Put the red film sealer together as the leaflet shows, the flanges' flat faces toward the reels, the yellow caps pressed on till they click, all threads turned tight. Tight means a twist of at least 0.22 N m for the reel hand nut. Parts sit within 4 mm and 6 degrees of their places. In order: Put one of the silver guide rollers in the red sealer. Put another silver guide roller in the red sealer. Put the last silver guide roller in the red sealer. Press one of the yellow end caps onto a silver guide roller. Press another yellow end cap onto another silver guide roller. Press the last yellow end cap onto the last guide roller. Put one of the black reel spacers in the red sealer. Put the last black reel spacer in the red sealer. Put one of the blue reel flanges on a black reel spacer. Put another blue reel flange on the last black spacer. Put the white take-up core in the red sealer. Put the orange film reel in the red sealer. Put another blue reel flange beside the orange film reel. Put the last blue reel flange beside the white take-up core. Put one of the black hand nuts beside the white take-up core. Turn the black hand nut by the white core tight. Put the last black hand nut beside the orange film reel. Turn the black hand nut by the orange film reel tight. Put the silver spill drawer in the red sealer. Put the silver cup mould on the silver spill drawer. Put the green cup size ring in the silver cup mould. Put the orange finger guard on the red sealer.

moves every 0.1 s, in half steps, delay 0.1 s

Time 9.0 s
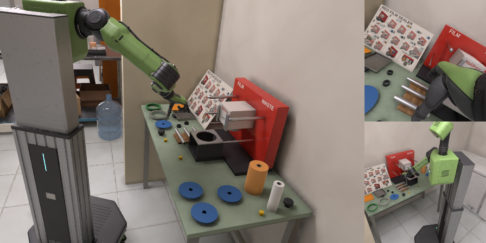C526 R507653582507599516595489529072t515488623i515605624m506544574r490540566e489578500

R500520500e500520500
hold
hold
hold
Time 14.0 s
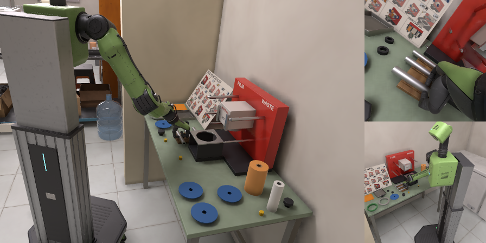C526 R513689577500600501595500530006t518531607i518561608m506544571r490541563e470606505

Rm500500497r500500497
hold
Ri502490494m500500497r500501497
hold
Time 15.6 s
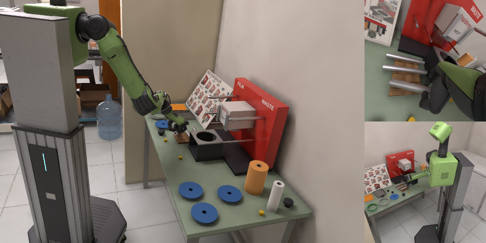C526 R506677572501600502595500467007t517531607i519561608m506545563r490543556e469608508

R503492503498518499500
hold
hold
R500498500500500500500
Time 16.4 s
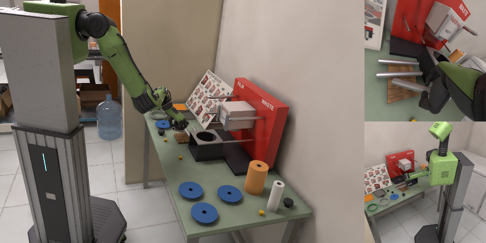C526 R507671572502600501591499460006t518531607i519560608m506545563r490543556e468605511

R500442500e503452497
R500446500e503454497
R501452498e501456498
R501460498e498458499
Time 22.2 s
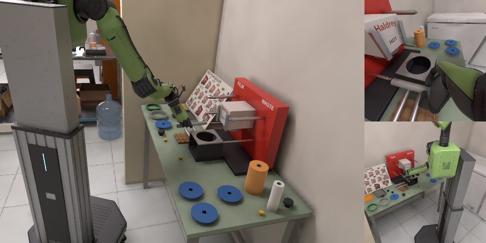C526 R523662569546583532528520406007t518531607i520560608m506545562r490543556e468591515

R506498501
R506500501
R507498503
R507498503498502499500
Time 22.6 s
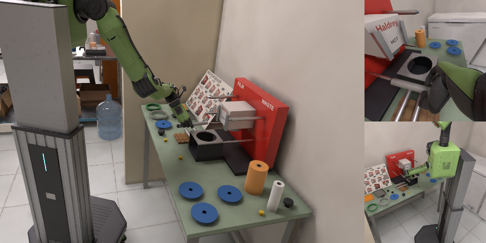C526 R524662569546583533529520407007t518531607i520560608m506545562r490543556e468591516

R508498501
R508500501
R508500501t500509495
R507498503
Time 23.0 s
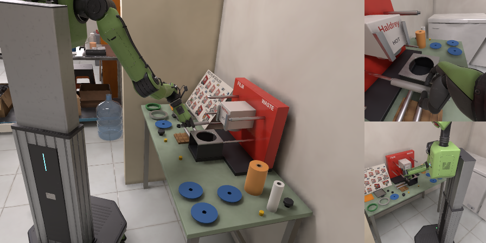C526 R526662569547583531528520406007t518531607i520560608m506545562r490543556e469591517

R509498504498498499500
R500500500500500500500t502509495i500490495
hold
hold
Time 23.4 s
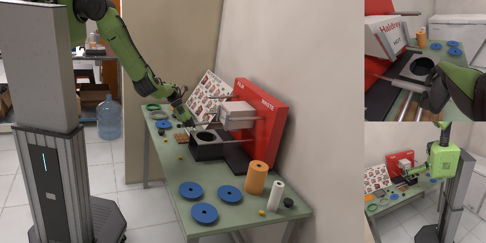C526 R526662569547583531528520406007t517531607i519561608m506545562r490543556e469591517

hold
hold
hold
R497498501500498500500
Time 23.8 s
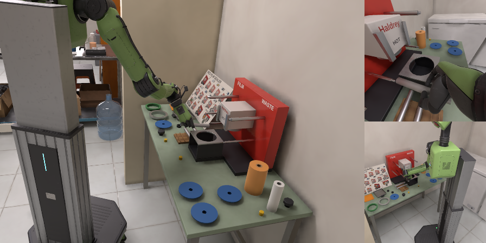C526 R526662569547583531528520406007t518531607i518561608m506545562r490543556e469591517

R494498499
R492498499
R492500499
hold
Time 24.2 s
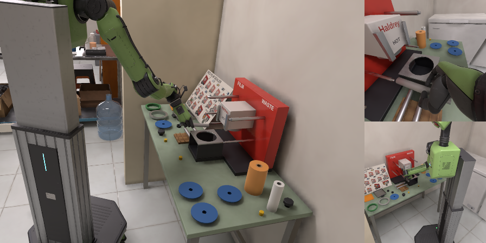C526 R525662569546583532529520406007t518531607i518561608m506545562r490543556e469591516

R498500499500500500500
hold
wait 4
R500500500503496499500
R501500498508488497500
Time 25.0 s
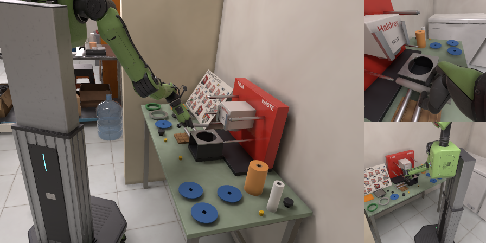C526 R525662569546583533530520407007t518531607i518561608m506545562r490543556e468591515

R503500497510486498500
R505500498505492498500
R506500501503498499500
R507500503
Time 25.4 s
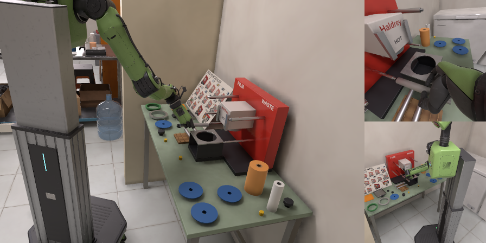C526 R526663569545580540536524410007t518531607i518561608m506545562r490543556e469589512

R507500503
R508498501501500498500
R510498502
R500500500500500500500
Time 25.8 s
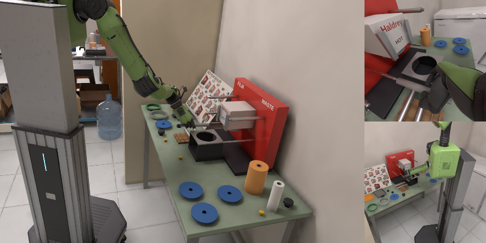C526 R527662569545580540537524410007t518531607i518561608m506545562r490543556e470589512

hold
hold
hold
hold
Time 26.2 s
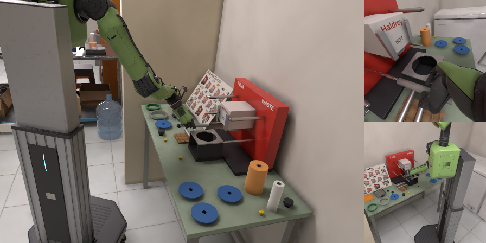C526 R527663569545580540536524410007t518531607i518561608m506545562r490543556e470589512

hold
R503488508485504504500
R507478510471506507500
R510482498473492506500
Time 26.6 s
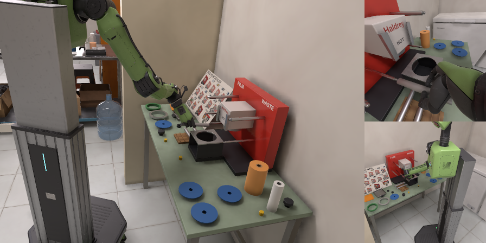C526 R527661570544585530534515407007t518531607i518561608m506545562r490543556e470591517

R515494482487476501500
R513512477516476494500
R510526483543484493500
R503528499546500496500
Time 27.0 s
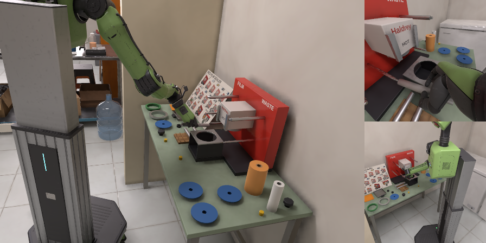C526 R528662567541582539546518413007t518531607i518561608m506545562r490543556e471588511

R500516511526508501500
R497506512508504501500t501509494
R499502506
hold
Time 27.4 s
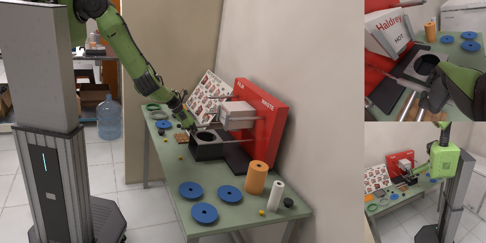C526 R528664568543575551544532416007t518531607i518561608m506545562r490543556e471586507

hold
R490500498495494502500
R477498498489486504500
R463480503486482502500
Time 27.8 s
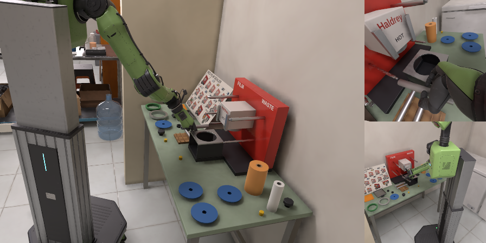C526 R526664568539577550548529418000t519537604i519554605m506545562r490543556e470586505

R455458513482480501500t500506498i501495498
R450436537480476500500t500504500i501496500
R460436545485480500500t499499504i499500504m500499512r500497510
R481464529t499500503
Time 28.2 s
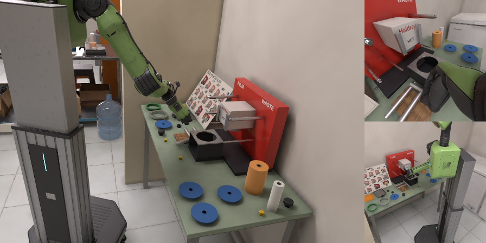C526 R516653574531583546561519423000t518539604i520551606m506544565r490541559e472584504

R496492509498498499500t499502502i499500502
Rt500504500
Rt500502499i500498499
R498500499500500500500t501504497i501494497m500500497r500501498
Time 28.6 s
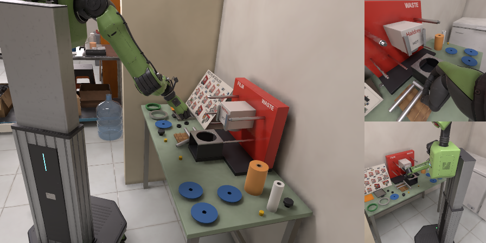C526 R516652575531584545561519423000t517540607i519552608m506544574r490540566e472584505

Rt501502498i501497498r500500497
Rt500502499
R503510493496504500500t500499500i500501500
R507524484489510504500t500493501i499509500m500500501r500500501
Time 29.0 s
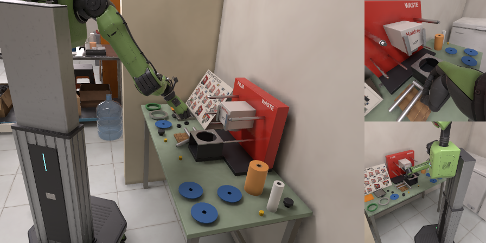C526 R516652574531584545561518423000t518540606i520551608m506544571r490540563e472584504

R506538476484514506500t500489499i498516500m500500502r500500503
R503546473479516508500t500488500i498516500m500500502
R497550472477516512500t499490501m500500502
R491550472477514512500t499494501
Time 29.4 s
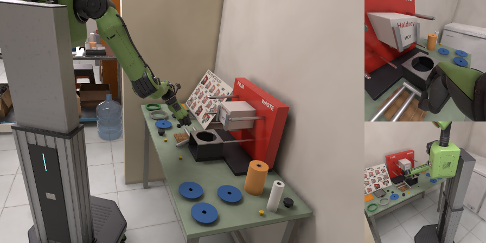C526 R516663568530591528550510414015t517527606i517569608m506544573r490540566e467591512

R484550473478514514500
R479548478478514514500
R481540485483510514500
R486530492486506511500
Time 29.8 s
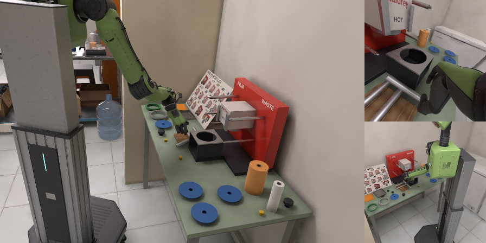C526 R512673562521597511542501409018t517524607i517570608m506544574r490540566e463596520

R492520494492504507500
R495510498497502503500
R498504499499502502500
hold
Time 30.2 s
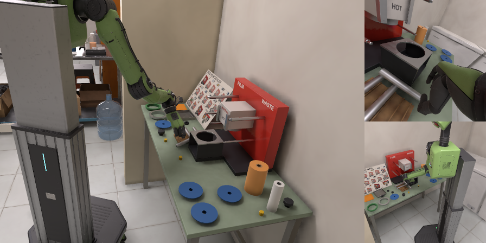C526 R511676561518598507540499408018t517524607i517570608m506544574r490540566e462597523

R499500502
hold
hold
hold
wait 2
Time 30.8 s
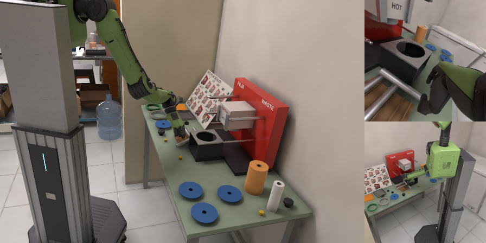C526 R511676562518598507539499408018t517524607i517570608m506544574r490540566e462597523

R504520500498498505500
R508540501495498511500
R505542502495498511500
R504536502496498509500
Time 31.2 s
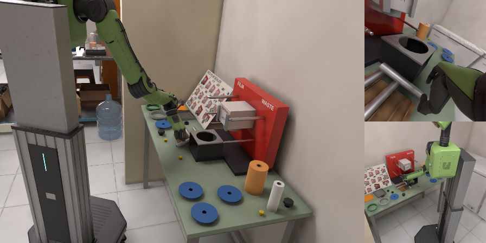C526 R512683562512599504540499409018t517524607i517570608m506544574r490540566e461598530

R503532499496498509500
R500526500497498507500
R500520500498500505500
R500514500498500505500
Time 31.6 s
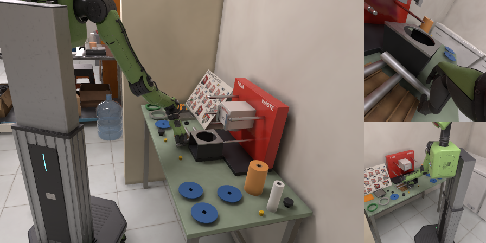C526 R512689562506600502541500409018t517524607i517570608m506544574r490540566e461598537

R498508499
hold
hold
Rt501504500i500496500
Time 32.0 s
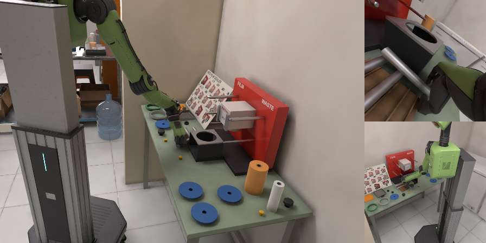C526 R512690561504600501541499409018t517524607i517570608m506544574r490540566e461598538

Rt501505500i500495500
Ri501495500
Ri500495500
Rt500501500i501495500
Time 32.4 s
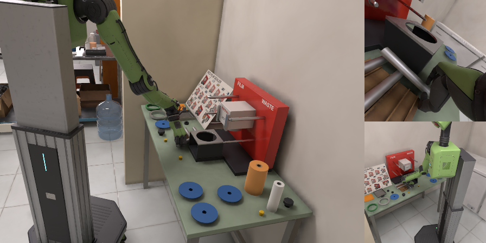C526 R512690561504600501541499409010t518529607i518564608m506544574r490540566e461598538

Rt500502500i501495500
Rt500503500i501495500
Rt500501500i500499500
Rt500502498i500497498m500500499r500501499
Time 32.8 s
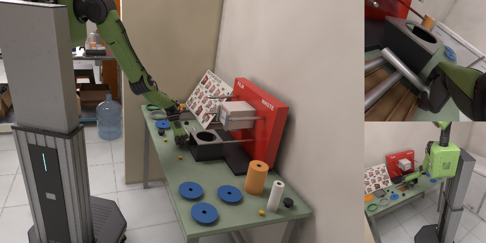C526 R512690561504600501541499409007t517530607i518560609m506544574r490540566e461598538

Rt501505497i501494496m500500497r500500497
Rt500507497i501493496
Rm500500497r500500497
Rm500500497r500500497
R500500500m500500497r500500497
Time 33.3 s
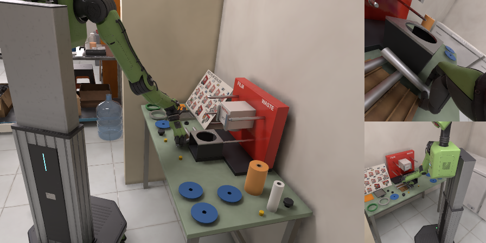C526 R512690561504600501541499409006t518531607i518561608m507544570r490540562e461598538

Rm500500497r500500497
R498500499
R491500496m500500497r500501497
R482500492501500498500
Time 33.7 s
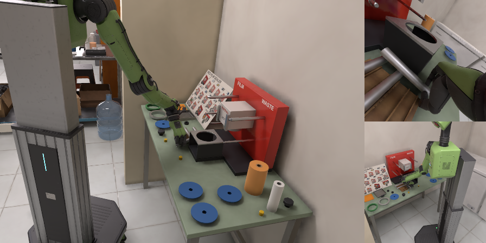C526 R512690561504600501541499409006t518531607i518561608m507544567r490540559e461598537

R474500488m500500497r500501498
R471500487
R473502488
R473502488m500501499r500502499
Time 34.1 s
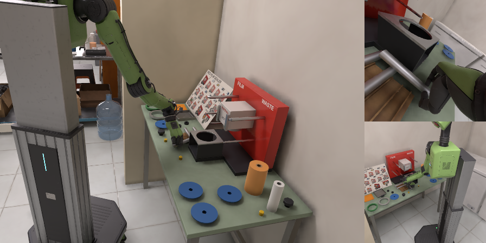C526 R506690559505600502541500409006t517531607i518561608m507544563r490541556e458600531

R473502488499500502500
R472502489
R473504488499500502500
R473504488499500502500
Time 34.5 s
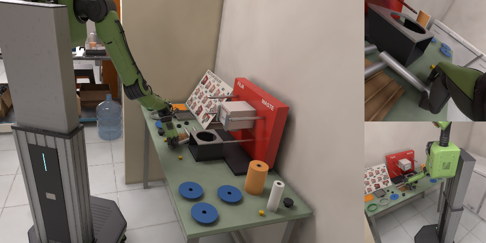C526 R500690556504600502541500409007t517531607i518561608m507545563r490543556e455601526

R473504488498500504500
R474504488
R478506490
R483504494499500502500
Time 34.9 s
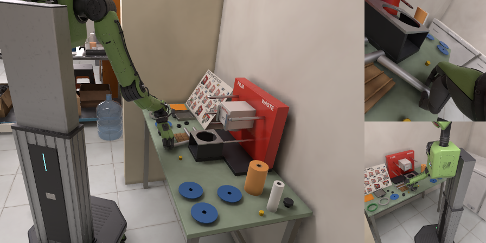C526 R495691553502600501541500409007t517531607i518561608m507545563r490543556e453601523

R489502495
hold
hold
hold
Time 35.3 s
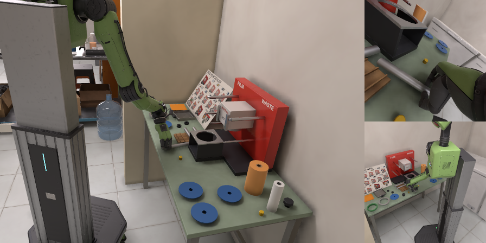C526 R493691553501600501541500409007t517531607i518561608m507545563r490543556e452601523

Rt500503498i501496498
Rt500500501i500499500
Rt500498500i500501500
Rt500497500i500503500
Rt500495501i500505500
Rt499493500i499508500m500499503r500499502
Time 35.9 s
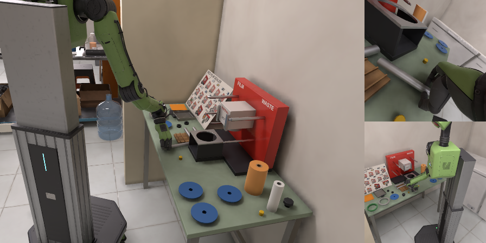C526 R493692553501600500541500409010t518528607i518563608m507545563r490543556e452601523

Rt500496499m500499507r500499505
Rt500498499m500498507r500499505
Rm500500506r500499505
Rm500500505r500499505
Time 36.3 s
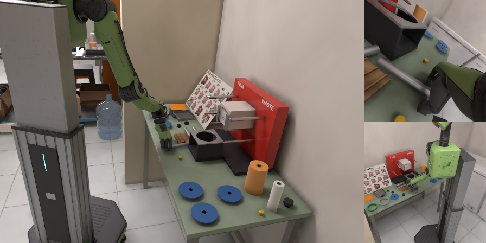C526 R493691553501600501541500409018t517523607i517570608m507543570r490542561e452601523

R504492502r500499504
R508480506499500497500r500499503
R517474510501500494500
R528474515503500493500
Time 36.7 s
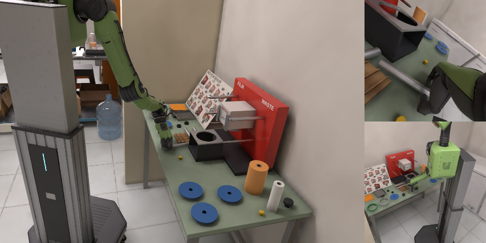C526 R494689554503600500541499409018t517523607i517570608m507543574r490540566e454601522

R537478519503500493500
R541482521503500493500
R536488516503500493500
R529492513
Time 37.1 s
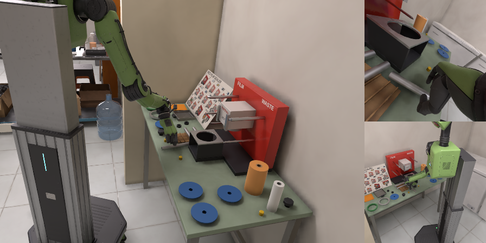C526 R502684558508600503541499409018t517523607i517570608m507543574r490540566e458599524

R517496510502500496500
R509498504
R505498502501500498500
hold
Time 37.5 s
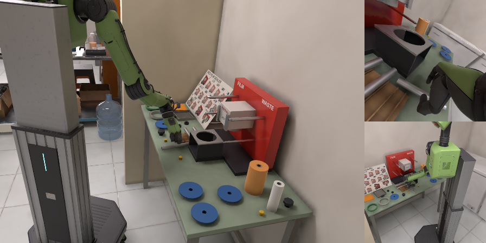C526 R506684559510599504541499409018t517523607i517570608m507543574r490540566e459599526

hold
hold
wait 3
R499514497498500504500
R497528497498500505500
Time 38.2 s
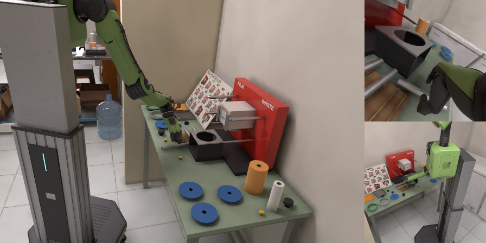C526 R506684559510599504541500409018t517523607i517570608m507543574r490540566e459599526

R498530499497502507500
R499526502497500507500
R499520502498500505500
R498514499
